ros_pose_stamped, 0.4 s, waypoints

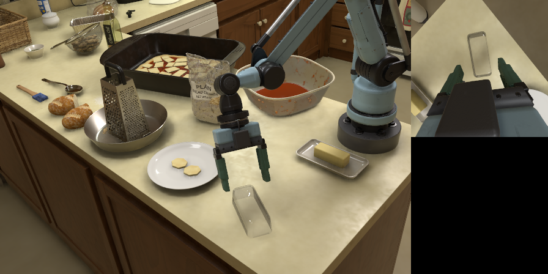R 346 236 78, -12 46 -88, 97 25 0, 82. Camera 374 933 670, 6 -83 -56, -100 -1 -10
pose: {position: {x: 0.3461, y: 0.2360, z: 0.0776}, orientation: {x: -0.594, y: -0.765, z: -0.150, w: 0.196}}
gripper: {position: 0.0820}

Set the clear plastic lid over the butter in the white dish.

pose: {position: {x: 0.3407, y: 0.2651, z: 0.0454}, orientation: {x: -0.594, y: -0.766, z: -0.150, w: 0.195}}
gripper: {position: 0.0750}
